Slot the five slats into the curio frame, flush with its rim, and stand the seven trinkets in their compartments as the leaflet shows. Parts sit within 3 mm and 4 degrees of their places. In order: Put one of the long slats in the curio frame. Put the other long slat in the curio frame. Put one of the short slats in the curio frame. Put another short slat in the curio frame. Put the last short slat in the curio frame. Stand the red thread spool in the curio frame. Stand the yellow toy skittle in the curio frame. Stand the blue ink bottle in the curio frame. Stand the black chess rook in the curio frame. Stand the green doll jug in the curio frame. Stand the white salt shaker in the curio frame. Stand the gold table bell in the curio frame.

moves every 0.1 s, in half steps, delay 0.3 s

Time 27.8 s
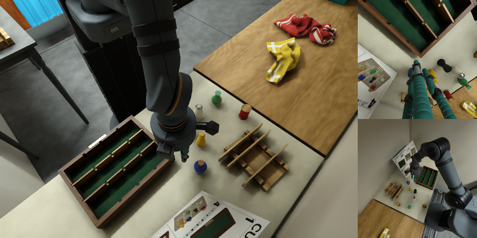C557 R502641313503600503435500576029e488523347

R598504518498502501500
R600506517498504501500
R598506518496504501500
R594510519
R589514517498502501500
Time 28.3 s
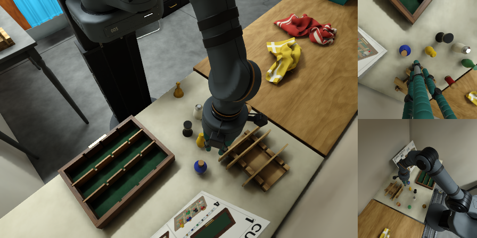C557 R530642319502600502437500577029e506528354

R570520511
R541524506
R515522501
R504512501
R502504499
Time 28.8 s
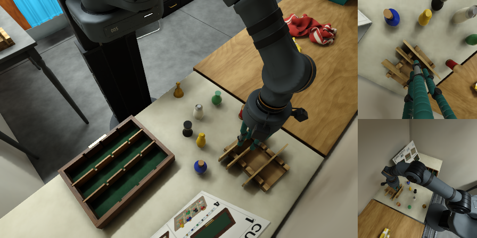C557 R554645323499600501439499579029e520540359

hold
hold
hold
R499514498
R499526498
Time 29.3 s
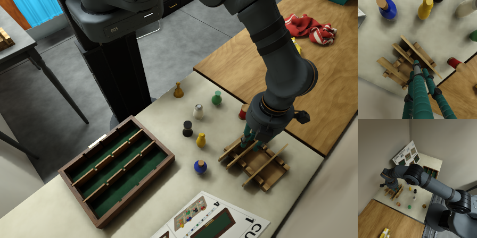C557 R557648324500600500439500579029e521543359

R499534498500502500500
R501534497
R500530500
R500522500
R500514500
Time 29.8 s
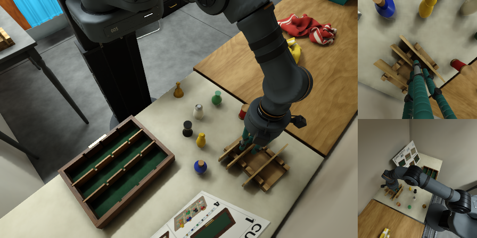C557 R556654323500600500439500580029e522546358

hold
hold
hold
R500500500500500500471
hold
hold
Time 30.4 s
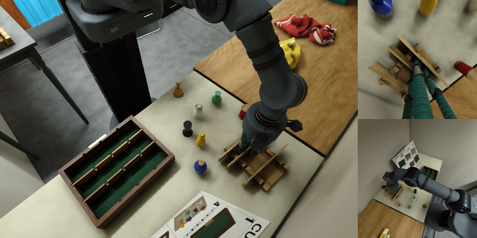C557 R557658323500600500439500580029e522550357

hold
hold
hold
hold
hold
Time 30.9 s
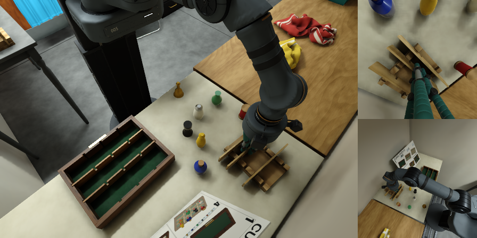C557 R557658323500600500439500580011e522550357

R500488500
R500466500
R490444502500504500500
R471426502500514500500
R446426503501528502500
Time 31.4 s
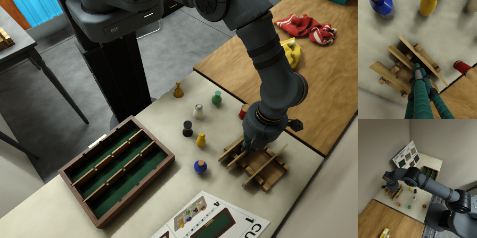C557 R557656323500600500439500580010e522550358

R420438503501540502500
R405456503501546502500
R397468503503550501500
R395478504503552503500
R393484505501552504500
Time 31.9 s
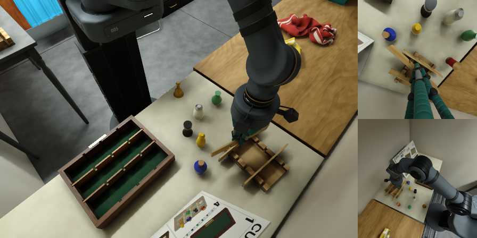C557 R543639324501600499460502592010e515531361

R391488506501552502500
R391492504501550502500
R393496503501548502500
R394500502501548502500
R393502503501548502500
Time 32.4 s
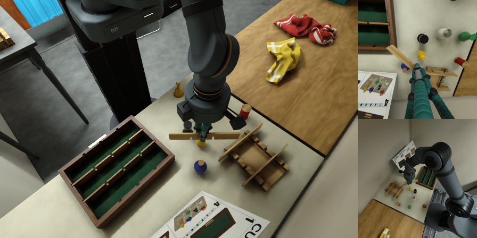C557 R514634325501600499507501600010e499517362

R393504503503546501500
R392506501501542502500e440498492
R394512502501540502500e441506490
R401520504501536502500
R410532503501532502500
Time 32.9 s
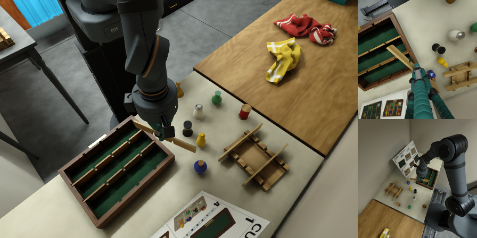C557 R485634325501600500550500587010e482513360

R434538501501522502500
R468536501501510502500
R491526499
R500514500
hold
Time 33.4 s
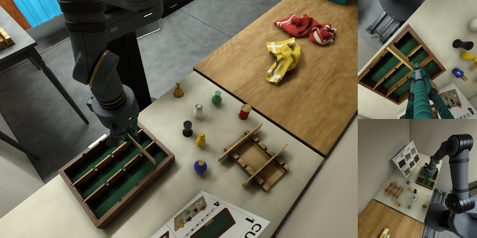C557 R462642326501600500572499570010e466516355

hold
R500500500
hold
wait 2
R500514500
R503530501
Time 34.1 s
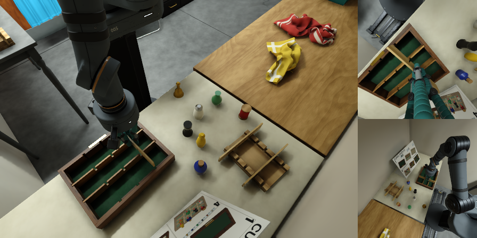C557 R462644326500600500572500570010e466519353

R502536499
R500532500
R500532500
R500532500
R501532502
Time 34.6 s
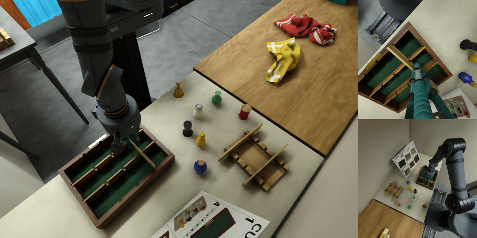C557 R462650326500600500572500570010e466522351

R500528500
R500516500
hold
hold
R500500500
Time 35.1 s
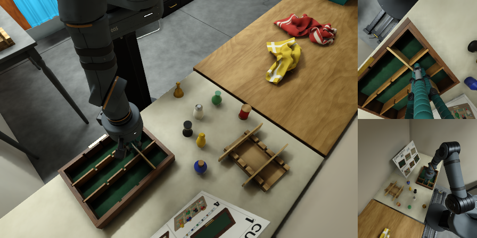C557 R462658326500600500572500570010e465529347

hold
hold
hold
R500500500500500500519
hold
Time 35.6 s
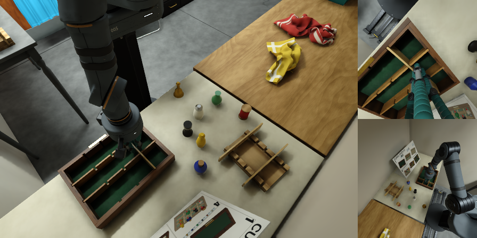C557 R462658326500600500572500570010e465529347

hold
hold
hold
hold
R500494500
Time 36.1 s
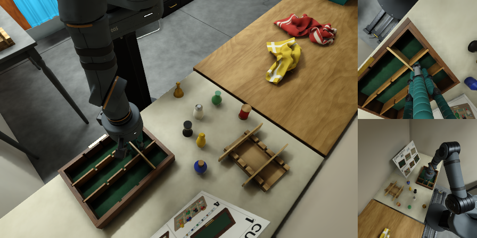C557 R462658326500600500572500570029e465529347

R500476500
R506454500500498500500
R522436501500492500500
R544434505500482500500
R571450508500470500500
R591468510502460499500
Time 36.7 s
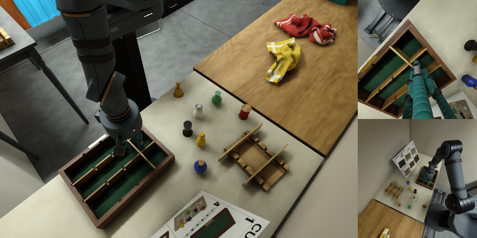C557 R463653326500600500571500570029e466525349

R601482508502454499500
R603488507500452500500
R603492509500452500500
R603492507499450498500
R603494507499450498500
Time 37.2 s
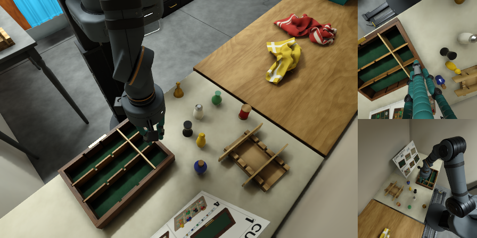C557 R480641327500600500551500586029e480516358

R602496505502450499500
R604498505502450499500
R604500505499450498500
R604500505499452498500
R602502505499454498500
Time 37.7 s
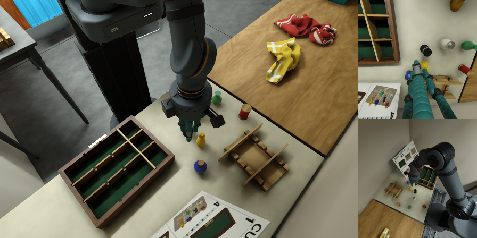C557 R508639330499600500507500600029e497518363

R601508504501454497500
R599518502501456497500
R587530500499462498500
R566538501499472496500
R533536498499486496500
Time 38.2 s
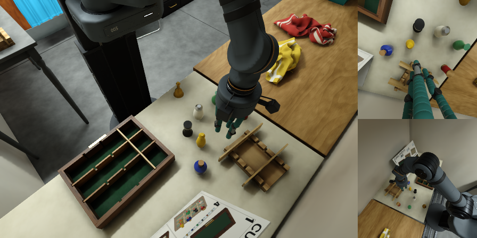C557 R539639331499600500458499591029e513525365

R509526497
R499514498
R499506498
hold
hold
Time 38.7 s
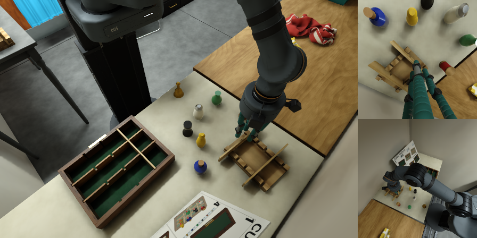C557 R553648332499600500439500579029e522536364

hold
R500514500
R500526500
R500534500
R499532498
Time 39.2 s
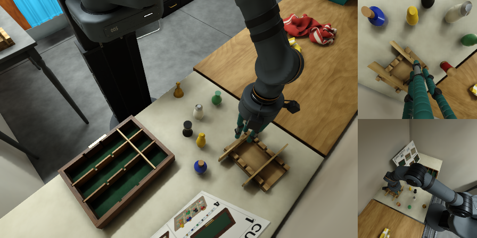C557 R553649332500600500439500579029e522536364

R498530501
R498522501
R500512500
hold
hold
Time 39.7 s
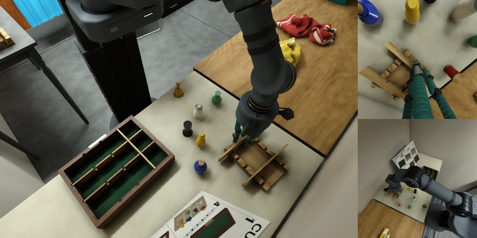C557 R553657332500600500439500580029e523542363

R500500500
R500500500500500500471
hold
hold
hold
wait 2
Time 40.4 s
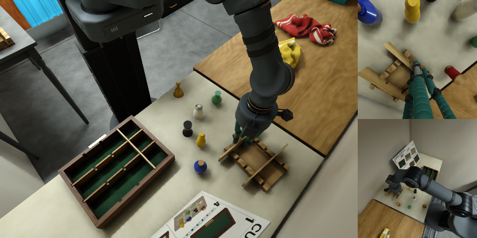C557 R553658332500600500439500580023e523543362

hold
hold
R500496500
R500480500
R497458499500498500500
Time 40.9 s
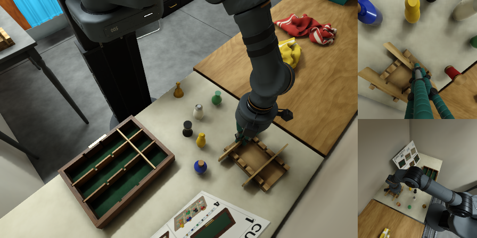C557 R553658332500600500439500580011e523543362

R480436492500488500500
R456428484501474502500
R430436477503460501500
R413450476503448501500
R403464478503444501500
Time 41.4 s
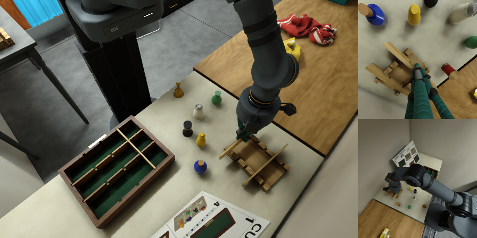C557 R552650331501600499436501577010e521536363

R399472479503444501500
R398480482501446502500
R394484483501446502500
R395488485501448502500
R395492487503450501500
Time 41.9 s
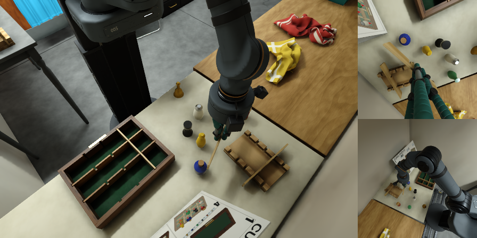C557 R529637325501600500408501540010e505520359

R393494488503452501500
R395496485501454502500
R395498485501454502500
R395500485501456502500
R395504485501458502500
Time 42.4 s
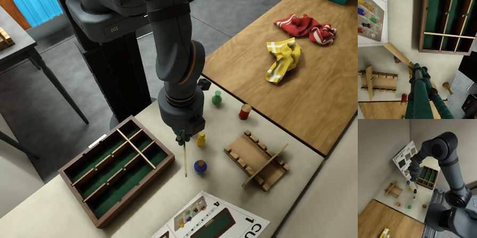C557 R500634321501600500400501493010e486512354

R396506483501458502500
R396510483500460500500
R398516484500462500500
R408528482500466500500
R422536486501472502500
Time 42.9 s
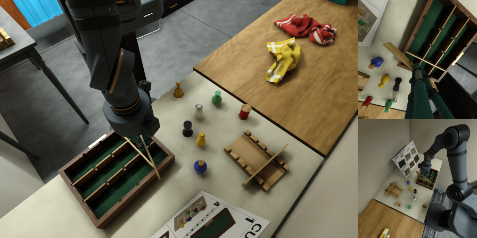C557 R471634316500600500412500453010e467510347

R454536489501484502500
R482530496
R497520499498498501500
R500510500
hold
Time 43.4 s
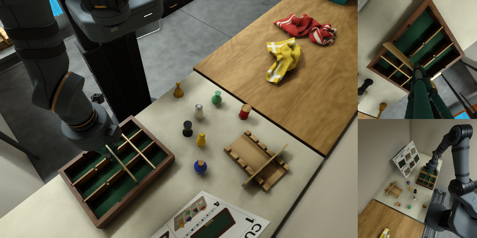C557 R449642312501600501428501431010e450515338

hold
hold
R502514499
R502528499501500502500
R502534499499500503500
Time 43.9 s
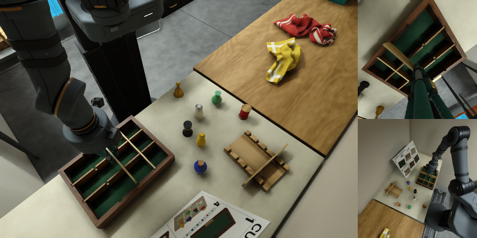C557 R448645312500600501428501430010e450517336

R500532500
R501532502
R500532500
R500530500
R500526500
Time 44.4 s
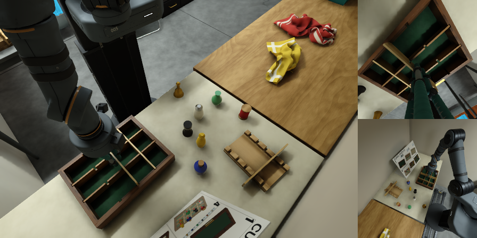C557 R449651312499600500428500430010e450522333

R500514500
hold
hold
R500500500
hold
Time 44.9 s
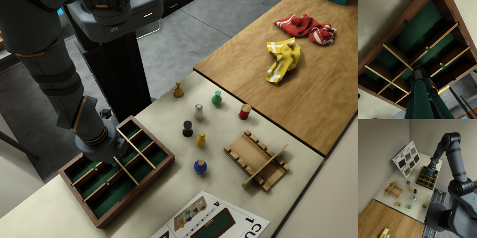C557 R448658312499600500428500431010e450528329

hold
hold
R500500500500500500519
hold
hold
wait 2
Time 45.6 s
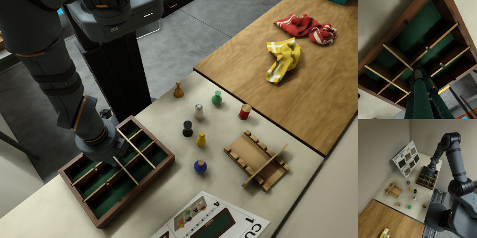C557 R448658312499600500428499430012e450528329

hold
R500492500
R500474500
R508454499500504500500
R530442500500512500500
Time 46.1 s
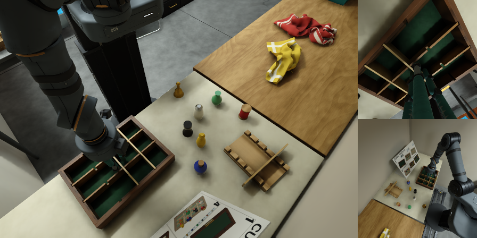C557 R448658312499600500428500430029e450528329

R558444500499522498500
R585460501501534497500
R602478499501540497500
R607488497499542498500
R606492500499544496500
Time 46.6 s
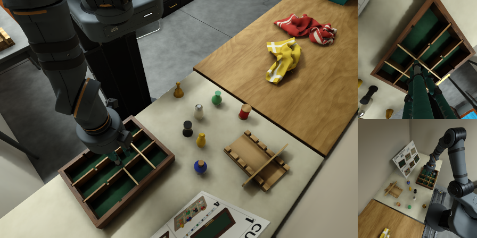C557 R457645312500600499420500440029e455518336

R606494500499544496500
R606496500499544496500
R608498499499544496500
R608498499500542494500
R606500500500542494500
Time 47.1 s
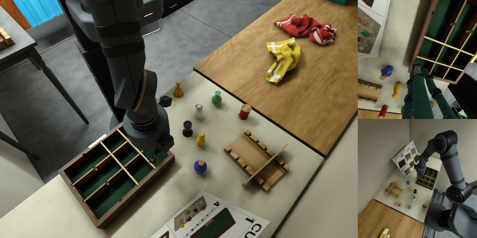C557 R486642312502600499403501477029e475518343

R604500498498542494500
R606500498499542496500
R606500498501542496500
R604502498500542494500
R601504497500542494500
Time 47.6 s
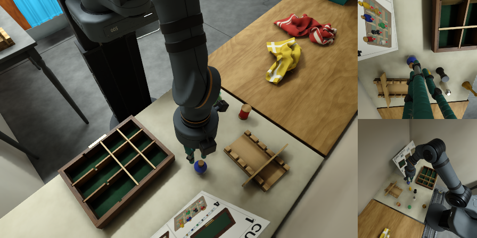C557 R515642312505600497402505517029e493522348

R599504498500542494500
R600504500500540494500
R597506499501538496500
R597510497501538496500
R592514496500538494500
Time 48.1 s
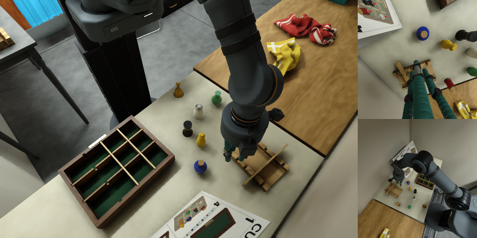C557 R543643312507600496416508554029e509532352

R578518497500530494500
R546522498501518496500
R520522497499508496500
R507514495
R503506497
